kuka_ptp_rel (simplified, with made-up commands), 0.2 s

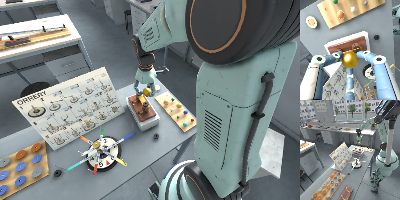R joints 8 9 112 0 53 -135, 411 -61 1064, 0 -2 -100, -60 80 -1, 39, tips 0 -27 146, 23 14 147, -24 14 146. Torso joints 294. Base. Camera 34 168 1541, 52 -34 -78, -55 -84 0

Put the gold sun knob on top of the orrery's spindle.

PTP_REL {A1 -7.09, A2 -2.24, A3 2.85, A4 -1.28, A5 -0.54, A6 -1.88}
GRIP(23.6)
